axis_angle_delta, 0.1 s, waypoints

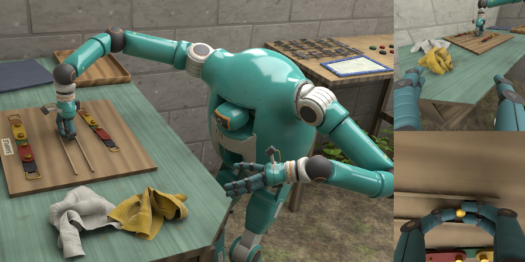R 533 -407 16, 0 0 -100, -27 -96 0, 9, tips 0 -14 129, 12 12 130, -12 12 130. L 400 204 104, 47 -82 -33, -88 -47 -8, 126, tips 0 75 145, 12 -74 147, -12 -74 147. Base. Camera 1355 812 850, -69 -55 -48, -66 75 9

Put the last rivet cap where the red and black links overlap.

right position: -0.1 0.0 0.1; rotation: -0.09 0.44 -0.89 0.7; gripper: 0.6; thumb: 0.0 0.2 -0.1; index: 0.0 -0.2 0.0; middle: 0.0 -0.2 -0.1
left position: 0.0 0.0 0.0
base: 0.0 0.0 0.0
